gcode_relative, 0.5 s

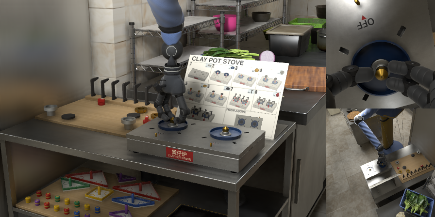R 406 -872 871, 0 0 -100, 76 65 0, 20, tips 0 -22 158, 15 21 160, -15 20 160. Base. Camera -1323 -909 1450, 96 4 -29, 4 -100 -2

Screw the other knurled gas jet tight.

G91 G1 X1.4 Y-1.8 Z0.1 A0.3 B-0.1 C52.2 S20.3
